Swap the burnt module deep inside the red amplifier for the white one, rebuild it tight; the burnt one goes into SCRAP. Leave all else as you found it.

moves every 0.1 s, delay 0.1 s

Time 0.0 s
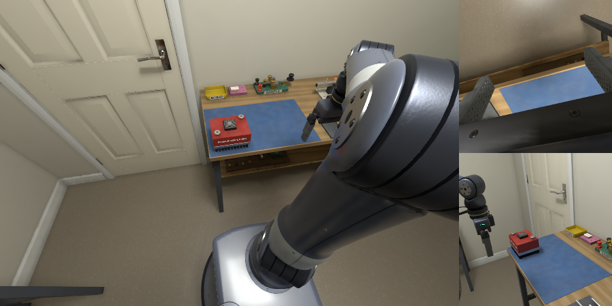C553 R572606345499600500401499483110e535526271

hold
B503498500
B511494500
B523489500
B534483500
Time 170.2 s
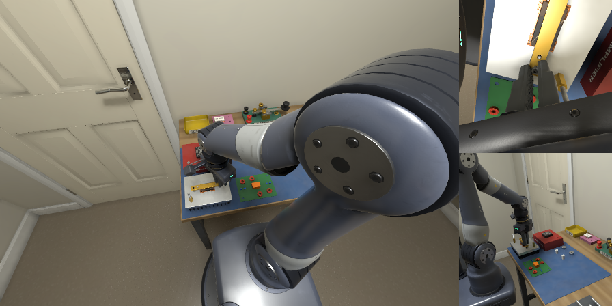C553 R491641323500600500423500563009e529525273

R500500500500444500500
R500500500500445500500
R500500500500445499500
R500500500500444499500
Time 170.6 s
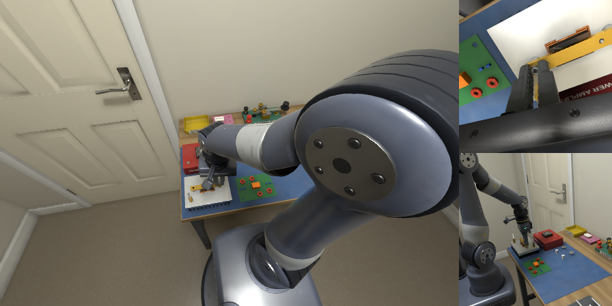C553 R491641323500600500400500495009e529525273

R500500500499444500500
R500500500499445500500
R500500500500444500500
R500500500500444500500
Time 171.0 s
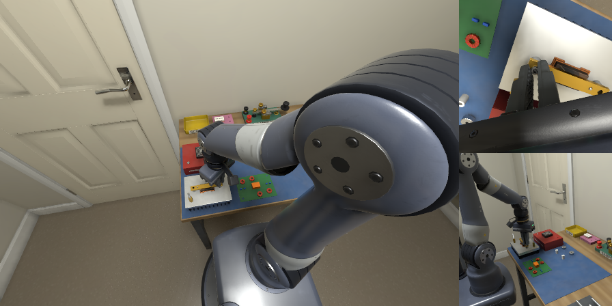C553 R491641323500600500444500417009e529525273

R500500500500445500500
R500500500500445500500
R500500500500445500500
R500500500500445500500
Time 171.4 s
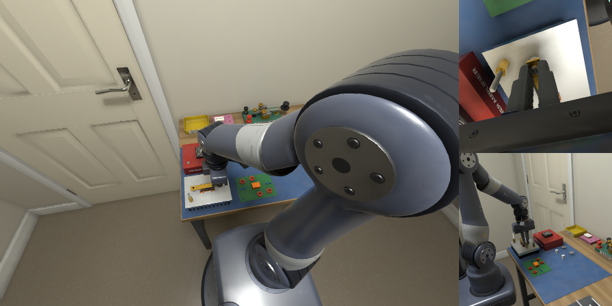C553 R491641323500600500514500401009e529525273

R501500500500444500500
R501500500500444500500
R501500500500445499500
R501500500500445499500
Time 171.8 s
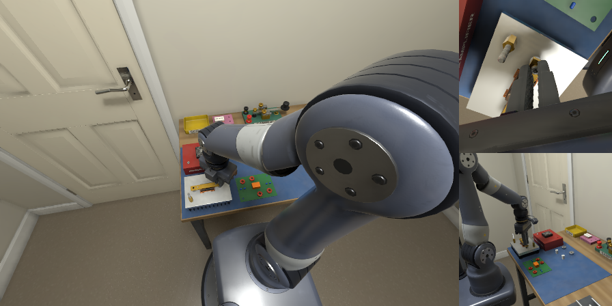C553 R491641323500600500583500444009e529525273

R501500500499444499500
R501500500499447500510
R501500500500468500506
R501499500500489500500
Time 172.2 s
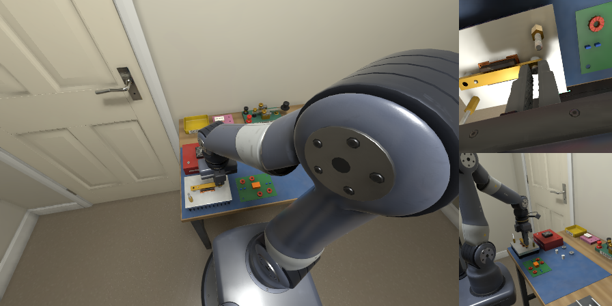C553 R491641323500600500595500532014e529525273

R500499500500498500500
hold
hold
hold
R501500500500523500500
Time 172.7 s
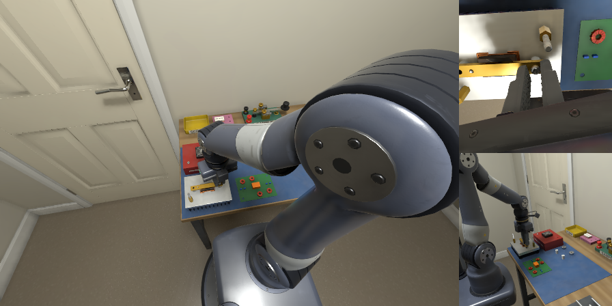C553 R491641323500600500591500542015e529525273

R501500500500546500500
R501500500500554500500
R500500500501555500500
R500500500501556500500
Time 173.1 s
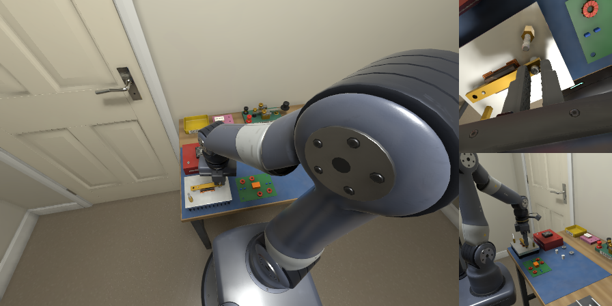C553 R491641323500600500599500489015e529525273

R500499500500555501500
R501499500500555501500
R501500500500555500500
R500500500500555500500
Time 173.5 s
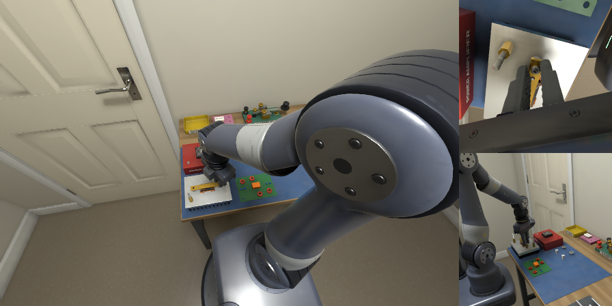C553 R491641323500600500559500420015e530525273

R500500500500555500500
R501500500500555500500
R501500500500555500500
R500499500500555500500
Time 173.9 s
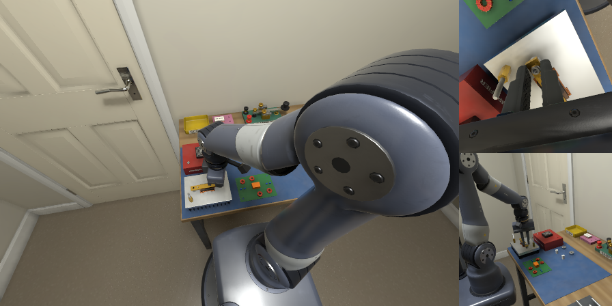C553 R491641323500600500481500402015e529525273

R500499500501555500500
R501500500501555500500
R501500500500555501500
R501500500500555501500
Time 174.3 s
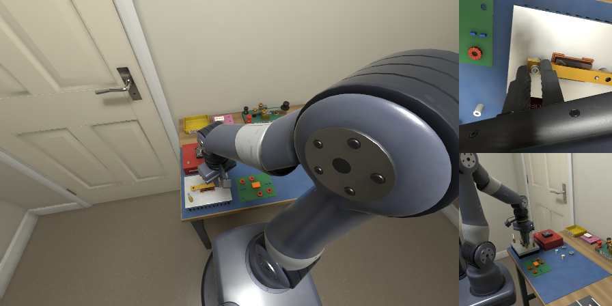C553 R491641323500600500421501439015e529525273

R501500500500555500500
R500500500500555500500
R500499500501555500500
R500499500501555500500
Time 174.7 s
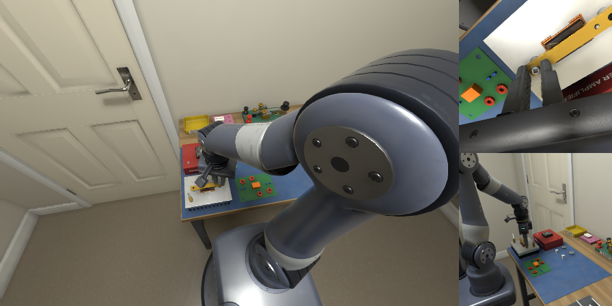C553 R491641323500600500404500527015e529525273

R501500499500555501500
R501500500500555501500
R501500500500555500500
R500500500500555500500
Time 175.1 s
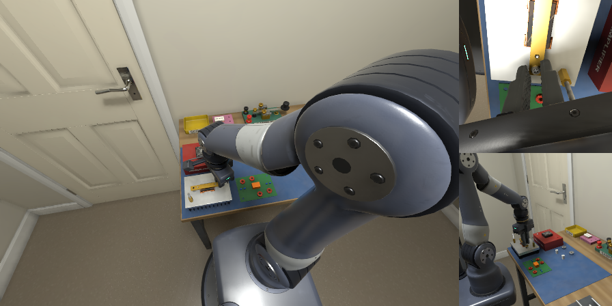C553 R491641323500600500454500589015e529525273

R500500500501551500500
R501499500501533500500
R501499500500512500500
hold
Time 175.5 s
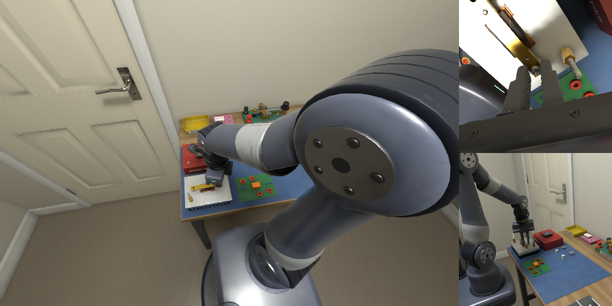C553 R491641323500600500518500598015e529525273

R500500500500500500485
hold
hold
hold
hold
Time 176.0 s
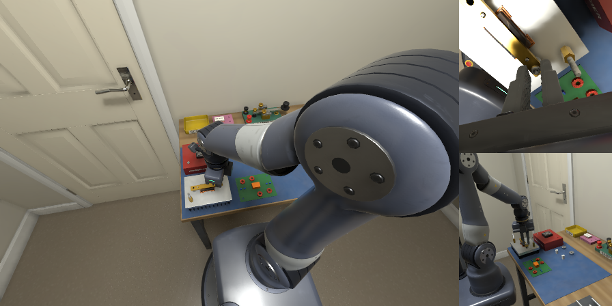C553 R491641323500600500523500597015e529525273

hold
hold
hold
R501500500500477500500
R501500500500454500500
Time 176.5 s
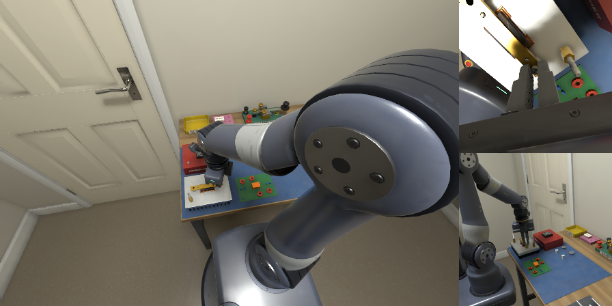C553 R491641323500600500523500597008e529525273

R501500500500445500500
R501500500499445500500
R501499500499445500500
R501499500500445500500
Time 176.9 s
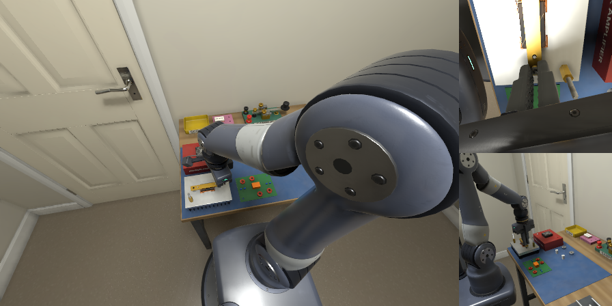C553 R491641323500600500459500591008e529525273

R501499500500445500500
R501499500500445499500
R501499500500445500500
R501499500500445500500
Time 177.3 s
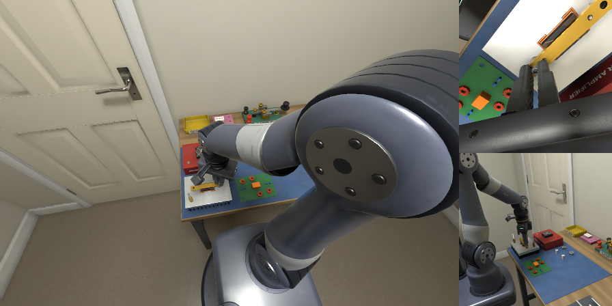C553 R491641323500600500403500522008e530525273

R501499500500445499500
R500499500500444499500
R500499500500444499500
R500499500500445500500
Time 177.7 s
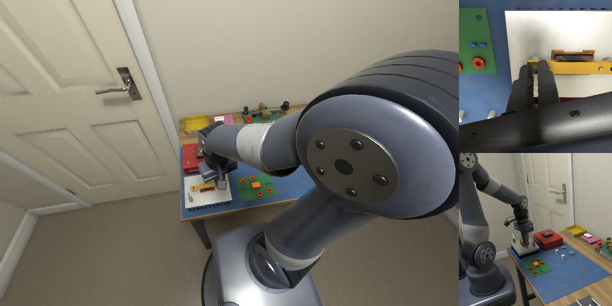C553 R491641323500600500417500444008e530525273

R500499500500445500500
R500499500500445500500
R500499500500445500500
R500499500500445500500
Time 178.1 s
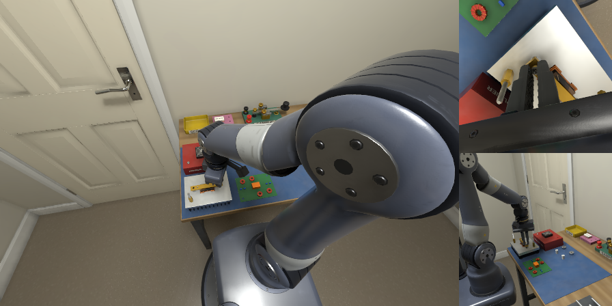C553 R491641323500600500485500401008e529525273

R500499500500445500500
R500499500500445499500
R500499500500445499500
R500499500499445500500
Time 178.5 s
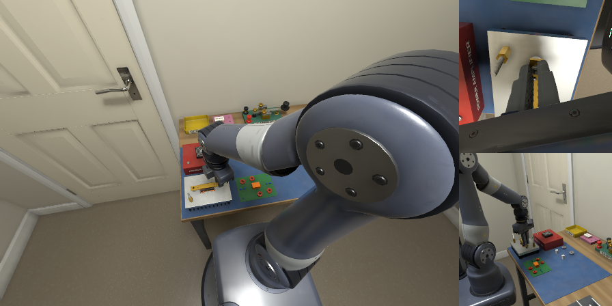C553 R491641323500600500563500422008e529525273

R500499500499445500500
R501499500500445500500
R501499500500445500500
R500499500500449500500
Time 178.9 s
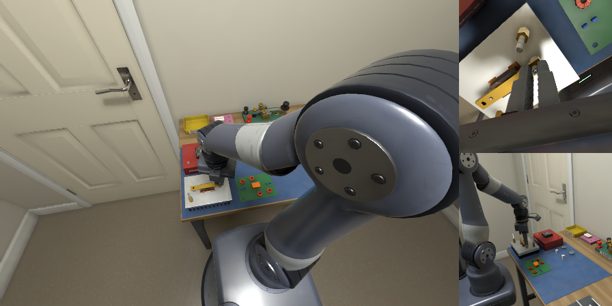C553 R491641323500600500600500493008e529525273

R500500500500468500500
R501500500500488500500
hold
hold
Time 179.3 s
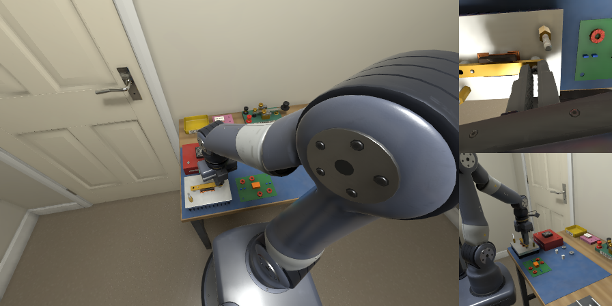C553 R491641323500600500591500541008e530525273

R500487500
R500474500500504500500
R501469502500521500500
R500471506500540500500
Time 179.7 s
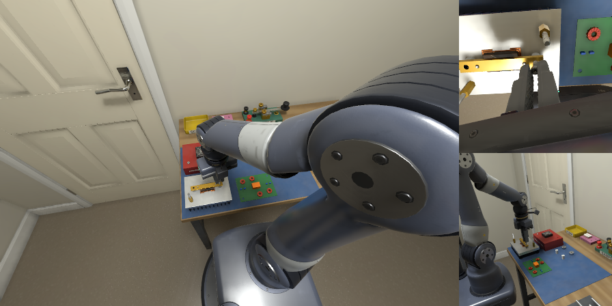C553 R491635323500600500592500539008e532525269

R499476512500550500500
R498480518500555500500
R498486525500556501500
R497492530500556501500
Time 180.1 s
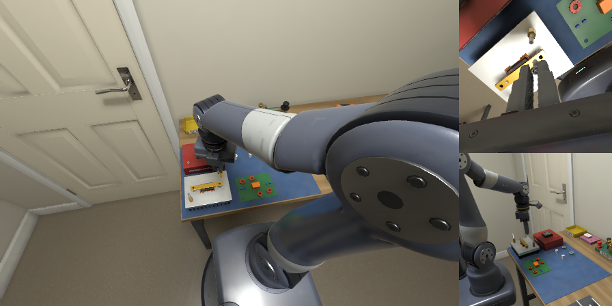C553 R490624328500600500596500471008e534525267

R496496533500556500500
R496500535500557500500
R496504537501557500500
R495507538501557500500
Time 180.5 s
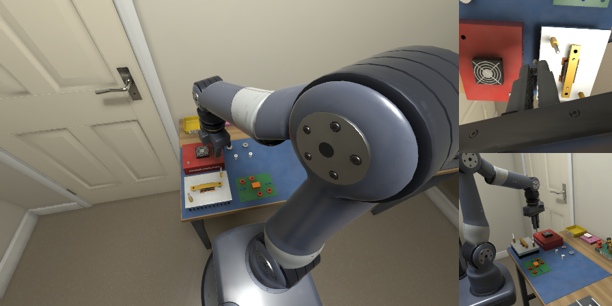C553 R489622342500600499542499409008e528526277

R495510537501557500500
R496512535501557500500
R497513532501556500500
R498514528501555501500
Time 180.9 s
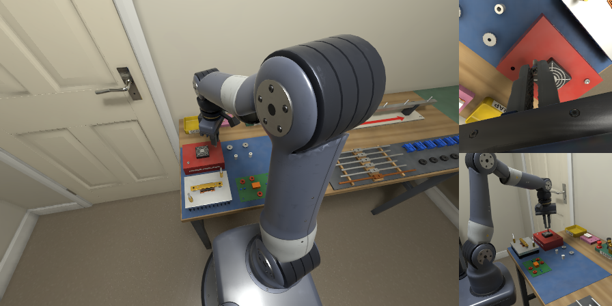C553 R486627358500600500458500409008e521529291

R498515522501554501500
R498514516500548500500
R499512510500533500500
R500511505501519500500
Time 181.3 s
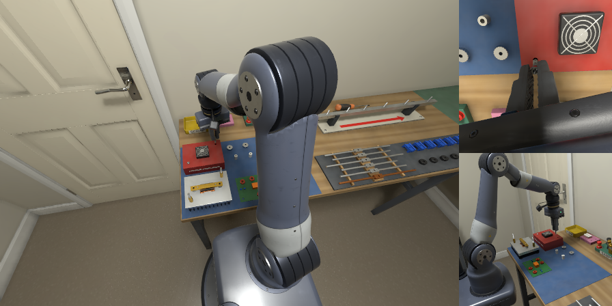C553 R485633368500600500406500465008e517533301

R501506502501508500500
hold
hold
hold
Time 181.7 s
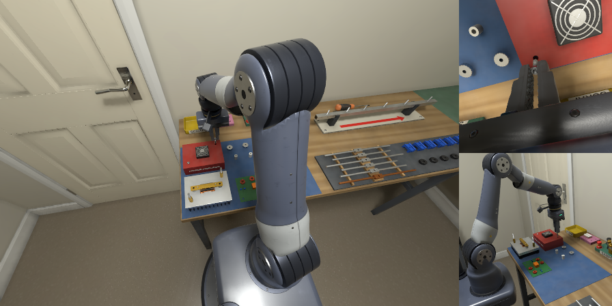C553 R485636370500600500402500482008e517534304

hold
hold
R500499499
hold
R501499499
R501499499
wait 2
R501501500
R501504500
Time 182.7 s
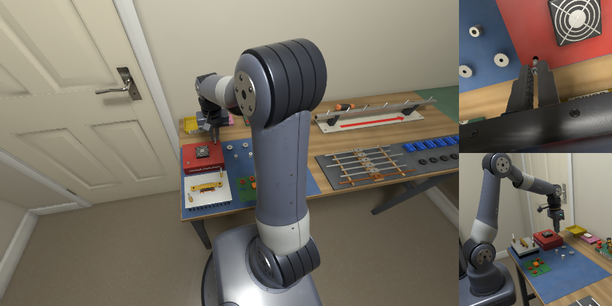C553 R485636370500600500402500482008e517534303

R501506500
R501505499
R501505499
R501505499
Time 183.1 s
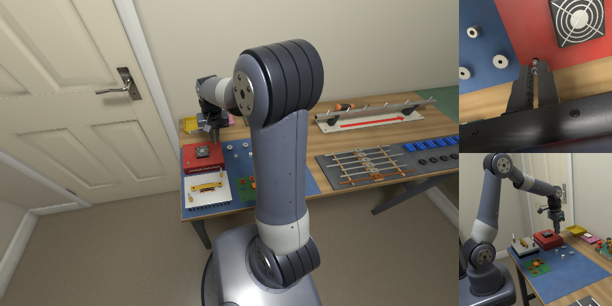C553 R485638370500600500402500482008e516535304

R501505500
R501505500
R501505499
R500505499
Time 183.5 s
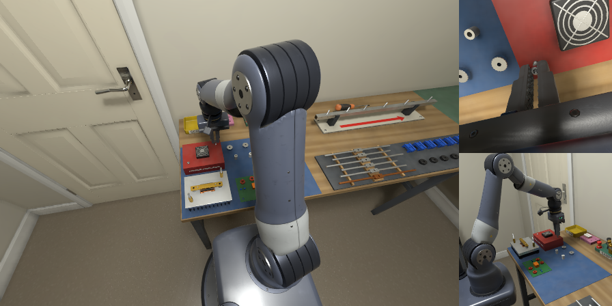C553 R485641370500600500402500482008e516536305

R500505500
R501505500
R501505500
R501505499
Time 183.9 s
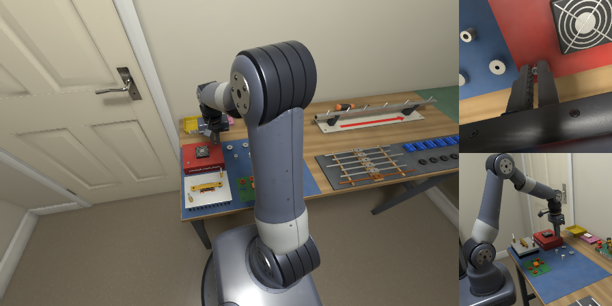C553 R485643370500600500402500482008e515536306

R500503499
hold
R501499500
hold
hold
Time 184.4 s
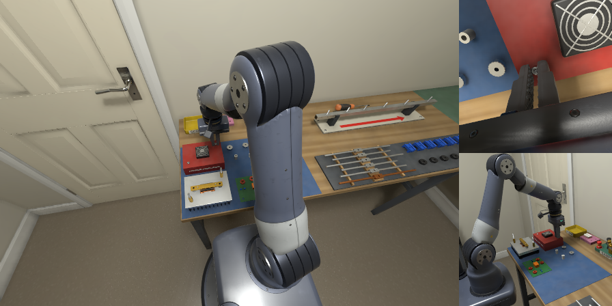C553 R485645370500600500402500482008e515536307

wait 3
R500500499500500500510
R500500499500500501509
hold
R501499500500500500500
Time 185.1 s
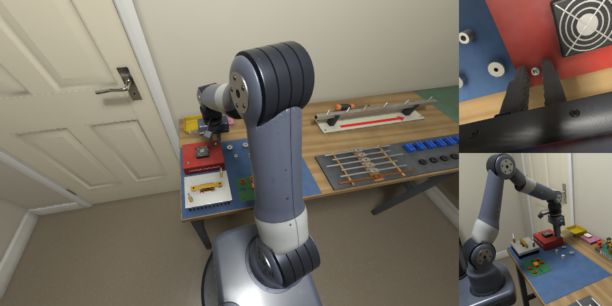C553 R485645370500600500402500482018e515536307

hold
hold
hold
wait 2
R501488499
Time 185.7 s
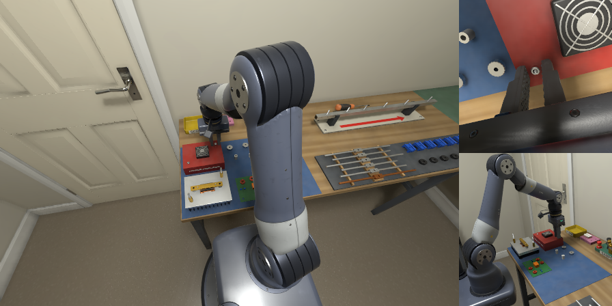C553 R485645370500600500402500482017e515537307

R501477497500497500500
R500475489500481500500
R498480478500464500513
R496486464500457500500
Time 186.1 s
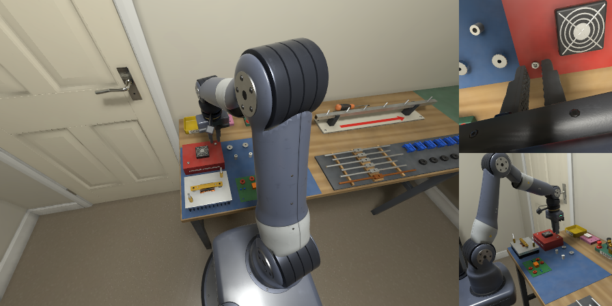C553 R485636367500600500407500463017e517534303

R496491453499459500500
R496495448499462500500
R495499448500465500500
R495502448500465500500
